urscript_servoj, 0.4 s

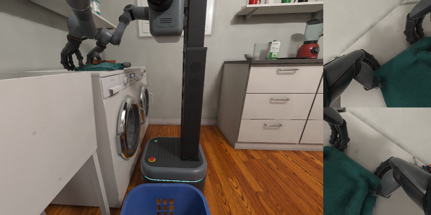R joints 99 51 -121 119 43 -49 119, 539 -46 870, -8 11 -99, 99 -7 -9, 39, tips 16 19 124, 26 74 125, 6 74 125, -15 74 121. L joints 54 65 -74 118 42 -56 71, 558 116 871, -9 -9 -99, -98 17 8, 37, tips 17 -20 124, 26 -74 125, 6 -74 125, -15 -74 121. Torso joints 641. Base. Camera 13 885 884, 8 -95 -31, -100 -7 -2
servoj([1.7268, 0.8952, -2.1031, 2.0770, 0.7422, -0.8543, 2.0781]) # right
rq_move(153) # right
set_thumb([0.016, 0.019, 0.124]) # right
set_index([0.026, 0.074, 0.125]) # right
set_middle([0.006, 0.074, 0.125]) # right
set_ring([-0.015, 0.074, 0.121]) # right
servoj([0.9446, 1.1288, -1.2857, 2.0673, 0.7257, -0.9769, 1.2436]) # left
rq_move(156) # left
set_thumb([0.017, -0.020, 0.124]) # left
set_index([0.026, -0.074, 0.125]) # left
set_middle([0.006, -0.074, 0.125]) # left
set_ring([-0.015, -0.074, 0.121]) # left
set_torso([0.641])
set_base([0.000, 0.000, 0.0000])

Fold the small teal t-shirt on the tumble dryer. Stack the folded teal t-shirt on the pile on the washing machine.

servoj([1.7117, 0.8992, -2.1031, 2.0861, 0.6860, -0.8706, 2.1110]) # right
rq_move(196) # right
set_thumb([0.018, 0.034, 0.121]) # right
set_index([0.025, 0.066, 0.123]) # right
set_middle([0.006, 0.070, 0.124]) # right
set_ring([-0.014, 0.068, 0.121]) # right
servoj([0.9257, 1.1365, -1.2837, 2.0746, 0.6852, -0.9582, 1.2609]) # left
rq_move(176) # left
set_thumb([0.017, -0.023, 0.124]) # left
set_index([0.026, -0.070, 0.125]) # left
set_middle([0.006, -0.070, 0.125]) # left
set_ring([-0.015, -0.071, 0.121]) # left
set_base([0.000, 0.000, 0.0001])
